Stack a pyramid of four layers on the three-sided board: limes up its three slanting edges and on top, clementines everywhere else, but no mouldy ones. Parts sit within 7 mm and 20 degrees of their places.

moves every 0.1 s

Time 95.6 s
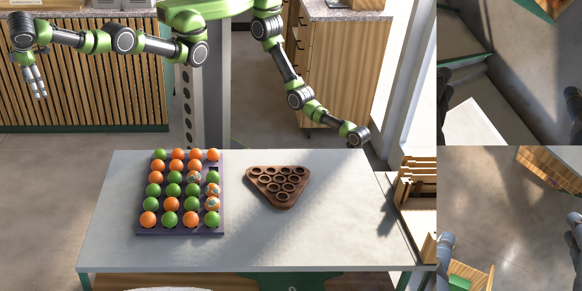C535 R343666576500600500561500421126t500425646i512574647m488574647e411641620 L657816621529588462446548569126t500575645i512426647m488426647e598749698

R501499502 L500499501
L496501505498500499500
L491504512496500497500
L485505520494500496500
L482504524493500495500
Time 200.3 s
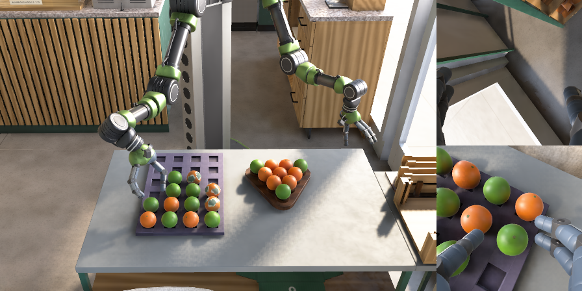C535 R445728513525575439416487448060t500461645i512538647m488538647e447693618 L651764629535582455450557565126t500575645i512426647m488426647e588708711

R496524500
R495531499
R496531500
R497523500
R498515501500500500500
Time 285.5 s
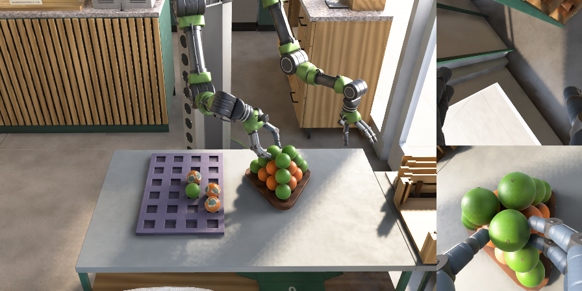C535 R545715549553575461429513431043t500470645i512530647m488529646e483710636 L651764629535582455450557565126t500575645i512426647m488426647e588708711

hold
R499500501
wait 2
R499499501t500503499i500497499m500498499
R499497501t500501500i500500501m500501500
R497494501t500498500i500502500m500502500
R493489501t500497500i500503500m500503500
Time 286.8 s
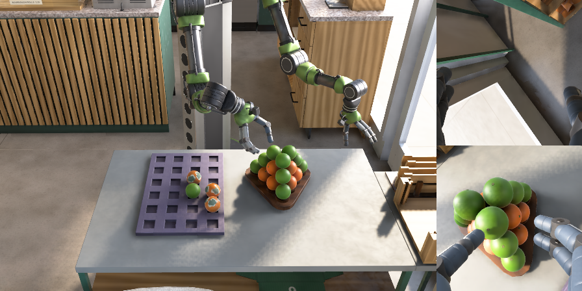C535 R535708548548576456426508434059t500461646i512538647m488537646e480709635 L651764629535582455450557565126t500575645i512426647m488426647e588708711

R438502483496505505500
R437510481496505505500
R438515481496506505500
R438518481496506505500
R439520481496506505500
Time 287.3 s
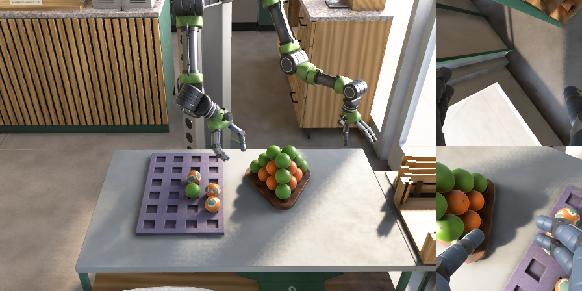C535 R512711541540576449421501438060t500461646i512539647m488538646e472709634 L651764629535582455450557565126t500575645i512426647m488426647e588708711

R440523481496505505500
R441525481496505506500
R445526483496505506500
R450527485496505506500
R460525488497505505500
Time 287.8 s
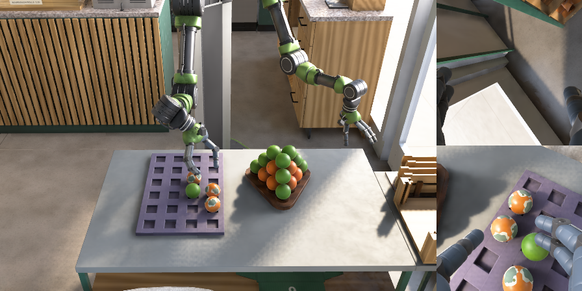C535 R489721533531576443418492444060t500461646i512539647m488538646e465709635 L651764629535582455450557565126t500575645i512426647m488426647e588708711

R469523491497504504500
R481515495
R490508499499502501500
hold
hold
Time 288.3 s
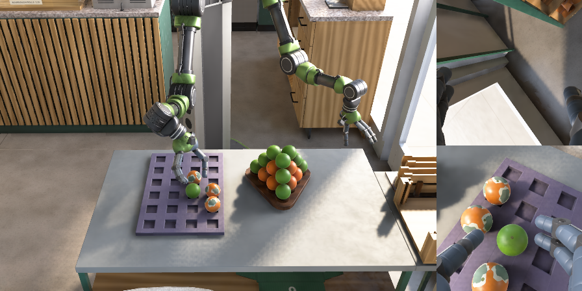C535 R479728530526575440416487448060t500461646i512539647m488538646e463710636 L651764629535582455450557565126t500575645i512426647m488426647e588708711

hold
R500499501
R500501501
R499512500
R497524499
R496531499
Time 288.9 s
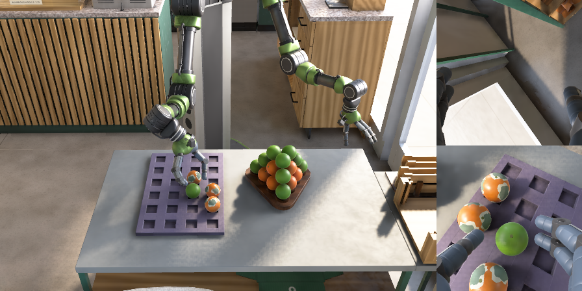C535 R478731529526575440415487448060t500461646i512539647m488538646e463710636 L651764629535582455450557565126t500575645i512426647m488426647e588708711

R496530499499500501500
R497523500
R498516500
hold
hold
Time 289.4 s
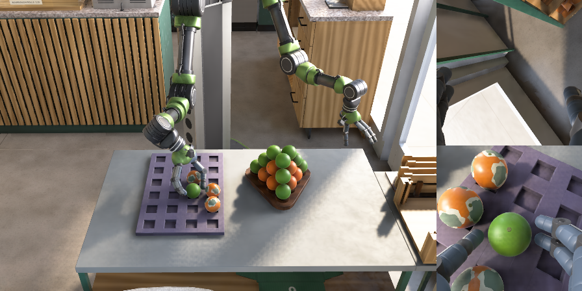C535 R477741529525575439416486448060t500461646i512539647m488538646e463711638 L651764629535582455450557565126t500575645i512426647m488426647e588708711

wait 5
R501498501
hold
hold
Rt500505500i500495500m500495500
hold
Rt500505500i500495500m500495500
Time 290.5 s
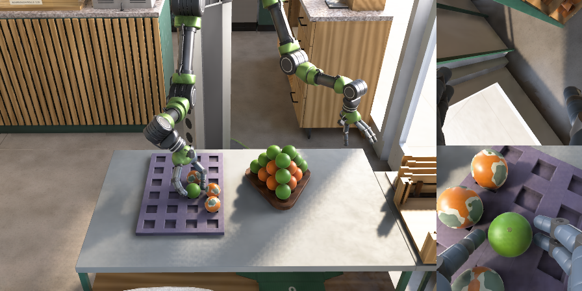C535 R477741529525575439416486448054t500464646i512536647m488535646e463711638 L651764629535582455450557565126t500575645i512426647m488426647e588708711

Rt500505500i500495500m500495500
Rt500505500i500495500m500495500
Rt500505500i500495500m500495500
Rt500499500i500494500m500501500
Rt500503499i500498499m500498499
